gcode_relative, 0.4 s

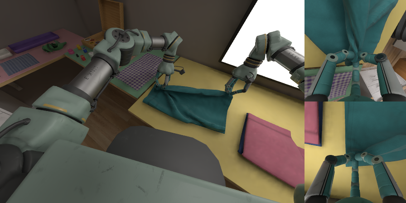R 564 -307 107, -23 5 -97, 64 76 -11, 2, tips 0 -10 144, 7 3 142, -7 4 142. L 543 67 78, -37 8 -92, -85 -42 31, 5, tips 0 12 143, 10 -4 142, -9 -3 142. Base. Camera 99 16 542, 56 14 -81, 24 -97 0

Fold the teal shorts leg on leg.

T1 G91 G1 X8.9 Y-2.6 Z-19.2 A0.0 B0.8 C0.0 S17.0
T2 G91 G1 X6.4 Y-1.1 Z-10.0 A0.3 B1.7 C0.0 S12.6
